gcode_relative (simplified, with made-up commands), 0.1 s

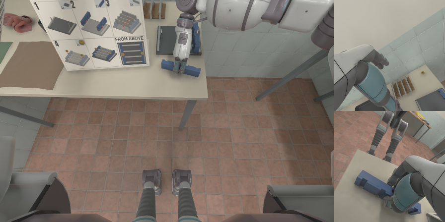R 617 -71 31, -1 0 -100, -96 29 1, 19, tips 22 38 153, 29 77 154, 5 78 154. L 865 0 587, 0 0 -100, -100 0 0, 119, tips 22 14 152, 30 -130 154, 6 -130 154. Base. Head 0 69. Camera 183 0 553, 36 0 -93, 0 -100 0

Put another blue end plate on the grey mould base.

T1 G91 G1 X0.1 Y0.2 Z3.0 A0.0 B0.0 C0.0 S4.2
